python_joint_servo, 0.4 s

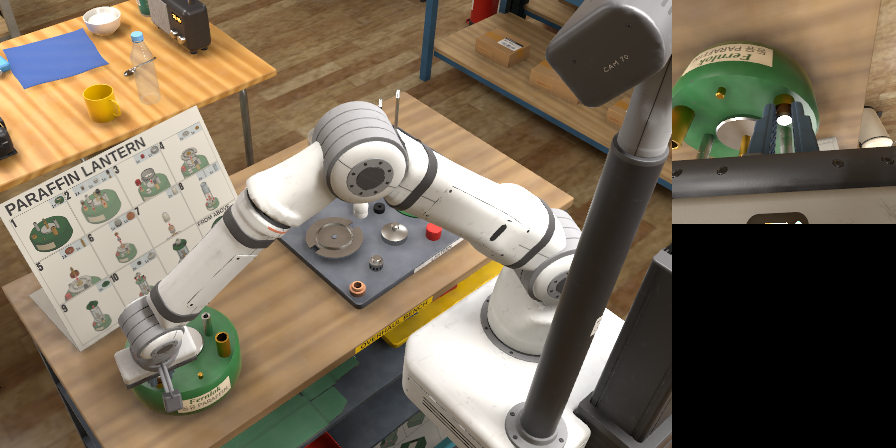R joints -66 45 91 -28 43 95, 375 529 98, 33 -5 -94, 16 99 0, 15. Torso joints 559. Base. Camera -321 721 1074, 56 -45 -69, -63 -78 0
arm.servo_j([-1.149, 0.777, 1.593, -0.491, 0.743, 1.666])
arm.gripper.move(0.015)
torso.move(0.559)
base.move(0.000, 0.000, 0.000)

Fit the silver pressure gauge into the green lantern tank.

arm.servo_j([-1.149, 0.768, 1.593, -0.487, 0.750, 1.659])
arm.gripper.move(0.030)
